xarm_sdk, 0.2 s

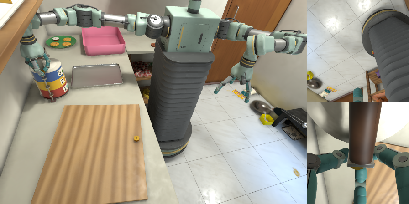R 198 -798 207, 0 1 -100, 35 93 1, 21, tips 0 -18 145, 17 6 145, -14 13 145. L 438 114 237, 0 0 -100, 0 -100 0, 142, tips 0 82 147, 71 -41 147, -71 -41 147. Base. Camera 987 -434 732, -70 20 -69, 18 98 10
right.set_servo_cartesian([197.9, -797.7, 207.5, 179.6, -0.2, 159.2])
right.set_gripper_position(125)
right.move_thumb(0.0, -17.8, 144.9)
right.move_index(17.1, 6.0, 144.7)
right.move_middle(-14.2, 13.5, 145.1)
left.set_servo_cartesian([438.3, 113.7, 237.4, -179.9, 0.1, 0.0])
left.set_gripper_position(850)
left.move_thumb(0.0, 82.0, 146.6)
left.move_index(71.1, -41.0, 146.5)
left.move_middle(-71.1, -41.0, 146.5)
base.move(0.0, 0.0, 0.0)

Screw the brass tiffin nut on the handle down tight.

right.set_servo_cartesian([197.3, -798.3, 207.9, 179.6, -0.3, 153.5])
right.set_gripper_position(35)
right.move_thumb(0.0, 3.0, 133.3)
right.move_index(-12.9, -2.2, 125.6)
right.move_middle(9.3, -11.0, 125.1)
base.move(-0.2, 0.0, 0.0)
